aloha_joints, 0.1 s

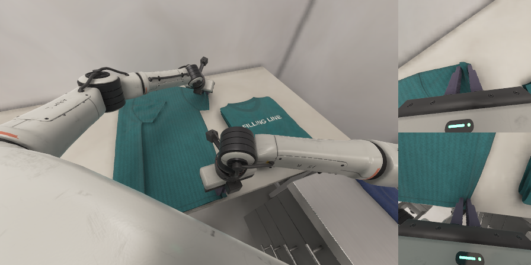R joints 78 10 -96 113 -104 88 -116, 298 20 815, 1 0 -100, 65 -76 0, 9. L joints 74 27 -88 54 50 -43 49, 767 257 819, 68 5 -73, 7 -100 0, 20. Torso joints 331. Base. Head 23 52. Camera 139 29 1294, 57 24 -78, 39 -92 0
[1.290, 0.471, -1.540, 0.945, 0.866, -0.756, 0.853, 0.16, 1.365, 0.172, -1.672, 1.977, -1.818, 1.529, -2.028, 0.07, 0.331, 0.000, 0.000, 0.000, 0.398, 0.900]

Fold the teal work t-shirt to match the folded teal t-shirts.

[1.284, 0.481, -1.539, 0.947, 0.865, -0.748, 0.849, 0.08, 1.362, 0.164, -1.674, 1.972, -1.816, 1.530, -2.020, 0.07, 0.331, 0.000, 0.000, 0.000, 0.395, 0.900]
